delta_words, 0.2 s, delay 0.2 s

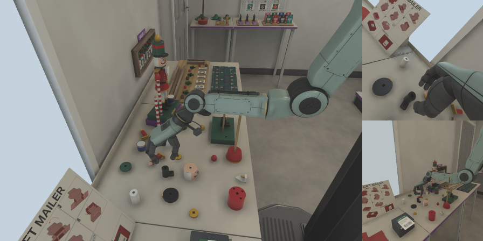R -86 646 613, -1 100 -2, -99 -1 -15, 44, tips 20 25 149, 31 88 150, 8 87 150, -13 48 79. Base. Camera 739, -2 61 80, 100 3 0

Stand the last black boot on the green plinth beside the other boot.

R down 4 near 10 tipaway 1 ccw 17t500500500i500501500m500501500r500500499 B500500500
